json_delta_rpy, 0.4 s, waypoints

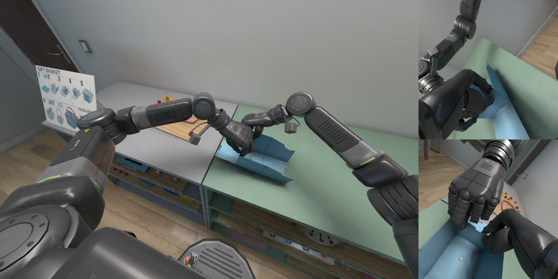R 505 49 96, -9 18 -98, 2 98 18, 0, tips 16 34 123, 24 47 125, 3 47 122, -10 41 57, -21 41 52. L 434 49 102, 24 -17 -96, 16 98 -14, 0, tips 15 -39 124, 23 -55 126, 7 -54 125, -10 -43 56, -22 -42 51. Base. Head 22 44. Camera 95 31 509, 63 27 -73, 37 -93 -2

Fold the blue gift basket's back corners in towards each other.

{"right": {"position": {"x": 0.4, "y": -0.4, "z": 0.2}, "thumb": {"thumb_x": 1.2, "thumb_y": 22.9, "thumb_z": -9.0}, "index": {"index_x": -5.4, "index_y": -13.1, "index_z": -6.1}, "middle": {"middle_x": 2.0, "middle_y": -7.9, "middle_z": -4.9}, "ring": {"ring_x": -0.9, "ring_y": 0.7, "ring_z": -0.6}, "little": {"little_x": -0.2, "little_y": 1.5, "little_z": -1.4}}, "left": {"position": {"x": 0.5, "y": 0.4, "z": 15.0}, "rotation": {"roll": -1.8, "pitch": 0.3, "yaw": 6.1}, "grip": 0.21, "thumb": {"thumb_x": -0.1, "thumb_y": 9.7, "thumb_z": 0.1}, "index": {"index_x": -0.1, "index_y": -9.7, "index_z": -1.0}, "middle": {"middle_x": -1.1, "middle_y": -10.7, "middle_z": 0.1}, "ring": {"ring_x": 0.0, "ring_y": 1.2, "ring_z": 4.2}, "little": {"little_x": 0.9, "little_y": 2.2, "little_z": 5.1}}}
